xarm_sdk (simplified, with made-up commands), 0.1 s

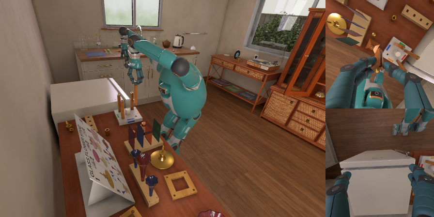R 324 -415 330, 0 0 -100, 0 100 0, 126, tips 0 -75 146, 12 74 147, -12 74 147. L 448 132 345, -1 1 -100, 41 -91 -1, 14, tips 0 16 145, 12 -15 146, -12 -15 146. Base. Camera 818 1030 737, -47 -72 -51, -86 51 8
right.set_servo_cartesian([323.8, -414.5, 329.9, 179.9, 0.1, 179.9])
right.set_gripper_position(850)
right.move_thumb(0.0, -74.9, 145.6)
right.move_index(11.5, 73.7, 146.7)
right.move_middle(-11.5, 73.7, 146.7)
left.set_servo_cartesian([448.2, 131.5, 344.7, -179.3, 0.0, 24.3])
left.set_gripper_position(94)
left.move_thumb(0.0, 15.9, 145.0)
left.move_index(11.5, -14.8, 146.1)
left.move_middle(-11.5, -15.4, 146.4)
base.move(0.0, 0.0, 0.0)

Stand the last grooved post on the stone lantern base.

right.set_servo_cartesian([323.8, -414.5, 329.9, 179.9, 0.2, 180.0])
right.move_index(11.5, 73.6, 146.8)
right.move_middle(-11.5, 73.6, 146.8)
left.set_servo_cartesian([424.1, 77.2, 334.7, -179.3, 0.0, 29.3])
left.set_gripper_position(0)
left.move_thumb(0.0, 4.5, 140.1)
left.move_index(11.5, -5.2, 142.6)
left.move_middle(-11.5, -4.6, 142.7)
base.move(0.1, 0.0, 0.0)
